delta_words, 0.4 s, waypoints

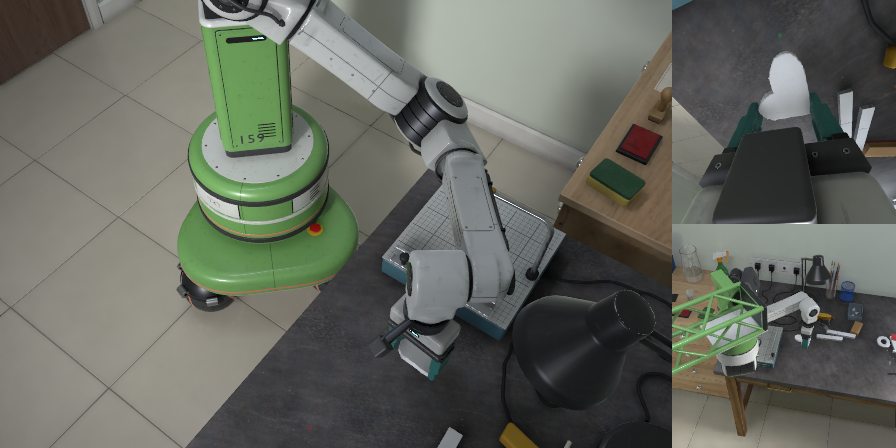R 140 949 466, 0 100 0, 74 0 -67, 68. Camera 1029, 1 79 61, 100 -1 0

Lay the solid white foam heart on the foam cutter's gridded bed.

R left 11 up 34 away 82 cw 14 close 1
